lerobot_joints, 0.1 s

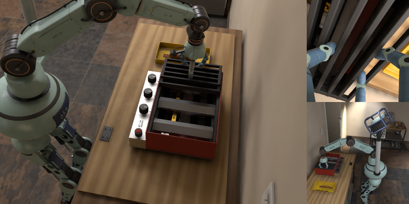R joints -19 47 61 -2 66 -70, 605 210 1000, 1 0 -100, 0 100 0, 62, tips 0 -47 147, 27 23 145, -26 23 144. Torso joints 307. Base. Camera 633 -758 1954, -12 62 -77, 98 19 0
{"j1.pos": -19.1, "j2.pos": 47.3, "j3.pos": 60.8, "j4.pos": -2.1, "j5.pos": 66.4, "j6.pos": -70.0, "grip.pos": 44, "thumb_x.pos": 0.0, "thumb_y.pos": -47.4, "thumb_z.pos": 146.5, "index_x.pos": 27.1, "index_y.pos": 23.0, "index_z.pos": 144.7, "middle_x.pos": -25.6, "middle_y.pos": 22.8, "middle_z.pos": 144.3, "t1.pos": 307.1, "forward.pos": 0.0, "left.pos": 0.0, "turn_left.pos": 0.0}

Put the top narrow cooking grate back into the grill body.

{"j1.pos": -19.1, "j2.pos": 47.1, "j3.pos": 60.7, "j4.pos": -2.0, "j5.pos": 66.9, "j6.pos": -70.0, "grip.pos": 33, "thumb_x.pos": 0.0, "thumb_y.pos": -14.0, "thumb_z.pos": 137.0, "index_x.pos": 13.2, "index_y.pos": -2.1, "index_z.pos": 136.2, "middle_x.pos": -12.6, "middle_y.pos": -2.3, "middle_z.pos": 136.4, "t1.pos": 307.0, "forward.pos": 0.0, "left.pos": 0.0, "turn_left.pos": 0.0}
